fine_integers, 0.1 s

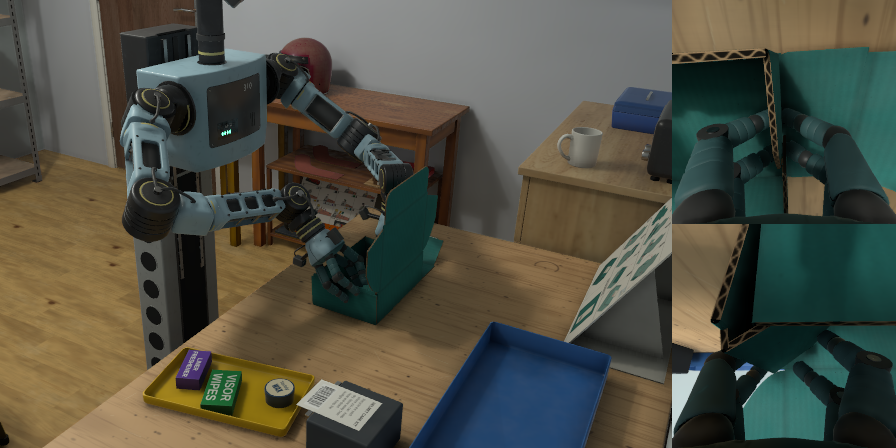R 529 -150 69, 72 0 -69, 0 100 0, 46, tips 18 -21 135, 19 41 132, -19 17 131, -19 -24 135. L 508 75 16, 1 0 -100, 6 100 0, 0, tips 17 3 129, 19 -11 125, -19 -6 124, -19 8 124. Base. Camera 1129 -1274 798, -45 79 -42, 86 51 3
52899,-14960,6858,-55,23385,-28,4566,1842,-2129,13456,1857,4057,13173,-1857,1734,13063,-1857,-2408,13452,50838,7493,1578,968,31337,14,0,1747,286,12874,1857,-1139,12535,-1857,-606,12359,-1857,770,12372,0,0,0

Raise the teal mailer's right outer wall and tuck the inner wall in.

53103,-15121,6685,292,23527,788,3077,1852,-1067,13150,1857,2649,13078,-1857,1911,13055,-1857,-1811,13347,50836,7547,693,959,31386,-3,0,1670,-181,12671,1857,-72,12093,-1857,336,11940,-1857,-259,11910,2,2,1
